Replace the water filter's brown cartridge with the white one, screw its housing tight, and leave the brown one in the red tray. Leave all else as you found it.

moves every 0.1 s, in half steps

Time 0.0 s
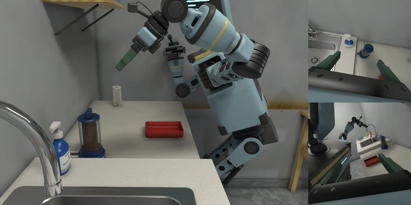C519 R531545621493507400402516508110e553614656 L477531432433574509510496599110e578528445

hold
R500494500e508496518 L500494500
R501480499e522486547 L503482500e507476501
R503466500501500501500e533468562 L504466498501500501500e511456502
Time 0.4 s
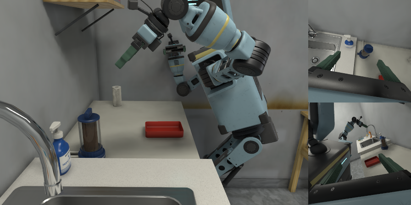C519 R531542620493507400401515508110e555612661 L477528431433573509510496599110e578526445

R504452501500500503500e535450563 L504452498e513446501
R504440498e532438561 L504442498500500503500e508442500
R499502499499500499500 L500504500500500500500e500506500
Le510512495
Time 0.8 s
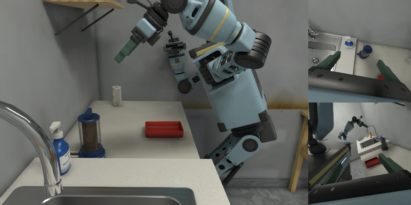C519 R531539620493507400401515508110e558608666 L477525431432573509510496599110e578521446

hold
hold
R499502501
hold
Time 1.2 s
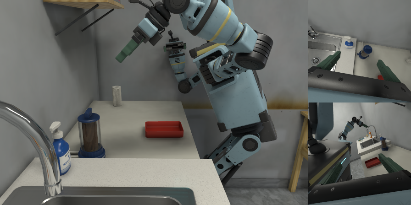C519 R531539620493507400401515508110e558608666 L477525431432573509510496599110e579521445

B499503500
B496508500
B492515500
B489521500
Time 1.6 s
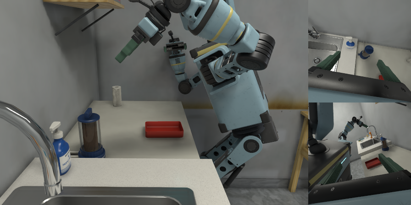C519 R532539616493507400401515508110e558608662 L478525427432573509510496599110e579521442

B487526500
B486529500
B484532500
B483534500
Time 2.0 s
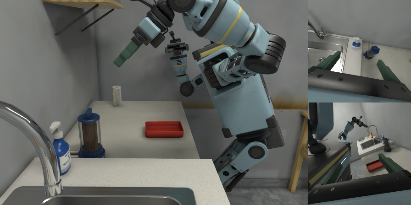C519 R533539601493507400401515508110e559608648 L479525412432573509510496599110e581521428

B483535499
B483534499
B484533500
B485530500
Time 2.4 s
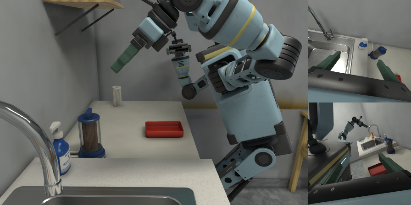C519 R534539584493507401401515508110e561608632 L480525395432573510510496599110e582521411

B487525500
B490520500
B493514500
B496508500
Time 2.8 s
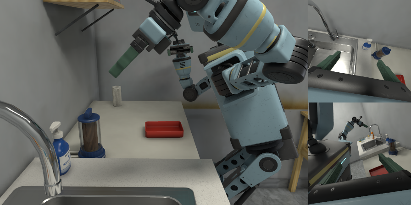C519 R535539575493507401401515508110e562608622 L481525386432573510510496599110e582521401

hold
hold
B500500500
R501490499e513490525 L501492499e504488501
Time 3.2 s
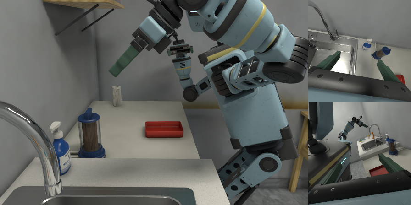C519 R535539576493507400401515508110e562608621 L481525387432573510510496599110e582521400

R504472496501500501500e528468552 L504476496501500501500e510470501
R504456498e537446560 L507456498e513452498
R504446501500500503500e540432557 L506444500500500503500e513442498
R503444500e537428549 L503444500e511442497
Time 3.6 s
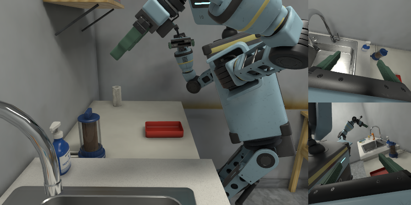C519 R536528575493508401401513508110e568597633 L482514386431572510510496599110e585512400

R501452499e534436534 L501454499e508448494
R500458500e535440524 L500460500e508452491
R499462501e539442522 L497464500e507452490
R496472502e545446519 L496470502e507452490
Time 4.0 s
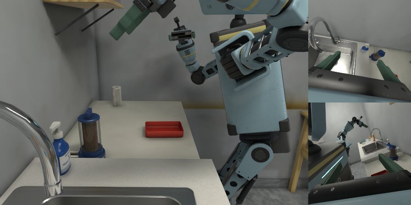C519 R536519575493508401401513508110e576583639 L482505386431572510510496599110e586501399

R495490503498500496500e548458516 L492486503500500497500e504460490
R492504503e533480514 L490502505498500496500
hold
R497504500
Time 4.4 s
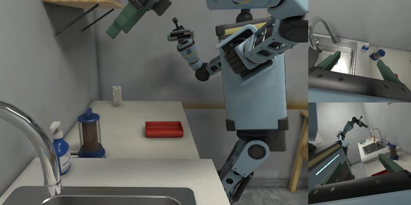C519 R535520575493507400401515508110e583578641 L480506387433574510510496599110e586495397

hold
hold
B501501503
B503506514
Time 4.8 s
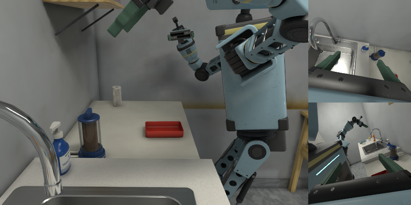C519 R535519575494507400401515507110e582578641 L481505385432573509509496600110e586495397

B507514530
B511521546
B514527558
B515530565
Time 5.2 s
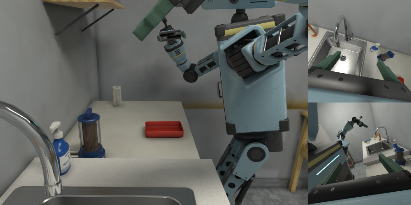C519 R520519556508507401401515493110e561578631 L496505361432573499494496600110e596495389

B515531568
B515530566
B514527559
B511522548
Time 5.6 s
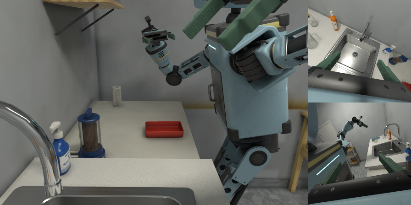C519 R507519529527507404405515474110e532578610 L519505333433573486476496597110e613496380

B508516534
B504508518
hold
hold
